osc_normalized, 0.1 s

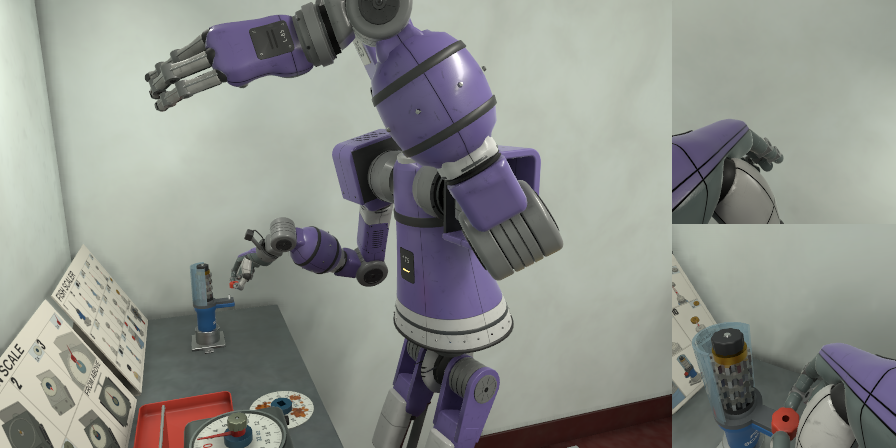R 335 -402 164, 51 0 -86, -1 -100 -1, 12, tips 18 28 107, 18 64 108, 7 45 63, -11 43 56. L 507 246 677, 32 -86 -40, -93 -36 3, 96, tips 15 12 123, 21 -106 124, 4 -106 125, -13 -107 122. Base. Camera 629 865 648, -42 -88 -24, -90 43 -1

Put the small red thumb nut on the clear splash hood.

[-0.013, -0.038, -0.038, 0.000, 0.000, 0.000, 1.00, 0.000, 0.000, 0.000, 0.000, 0.000, 0.000, 0.000, 0.000, 0.000, 0.000, 0.000, 0.000, 0.000, 0.000, 0.000, 0.000, 0.000, 0.000, -1.00, 0.000, 0.000, 0.000, 0.000, 0.000, 0.000, 0.000, 0.000, 0.000, 0.000, 0.000, 0.000, 0.000, 0.000, 0.000]
